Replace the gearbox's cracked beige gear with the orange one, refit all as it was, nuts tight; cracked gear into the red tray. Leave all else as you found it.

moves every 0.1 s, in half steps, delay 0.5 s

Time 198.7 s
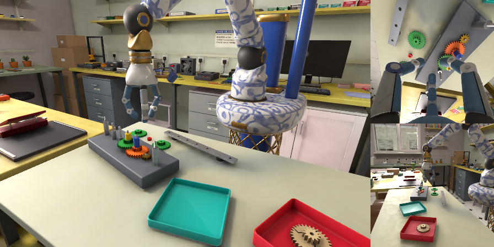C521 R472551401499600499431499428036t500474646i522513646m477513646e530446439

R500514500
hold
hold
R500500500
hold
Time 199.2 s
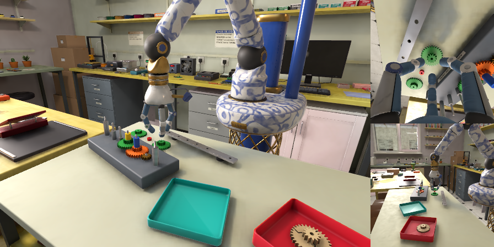C521 R480568410500600500431500428036t500474646i523513646m477513646e528447439

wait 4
R500512500500496500500
R499526502498492499500
R499530502
R502528501500498500500
R503516499
R500506500
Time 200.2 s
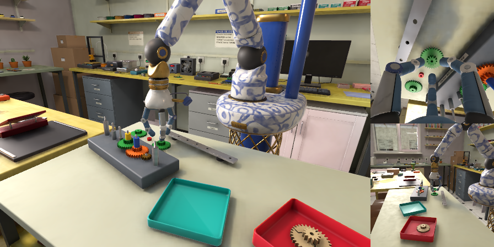C521 R481570410500600500431500428036t500474646i523513646m477513646e527448438

hold
Rm500501501
Ri501501501
Rt500503501i498499501m502499501
Ri496498500m504498500
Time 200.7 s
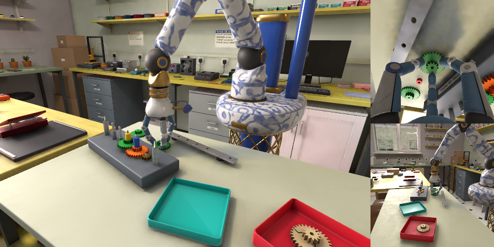C521 R481577410500600500433500425036t500474646i523513646m477513646e524451437

Rt500504500
Rt500506500i495497500m505498500
Ri496498500m504498500
Rt500505500i496498500m504498500
Rt500500499i498499500m504497500
Rt500503498i496497498m503498498
Rt500508497i491495496m508495496
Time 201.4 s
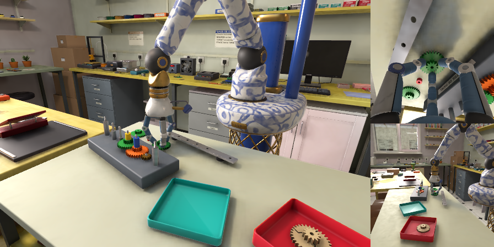C521 R481577410500600500433500425029t500477647i520511646m481511646e524451437

Rt500512495i486493493m513493493
Rt500512495i486493493m513493493
Ri487492493
R500496500
R500484500
R498464499
